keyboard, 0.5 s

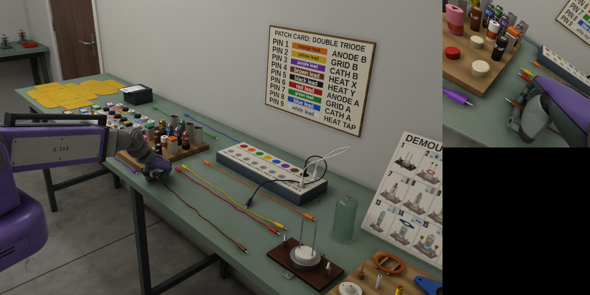R -220 714 1215, -11 99 7, 80 5 60, 0, tips 18 37 103, 19 59 102, 7 32 76, -8 29 69, -17 30 60. Base. Camera 708, 0 43 90, 100 -1 0

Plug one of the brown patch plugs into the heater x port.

> r12 thumb 0 1 0 index 1 -2 0 middle 0 1 -3 ring 0 0 -3 little -1 1 -3
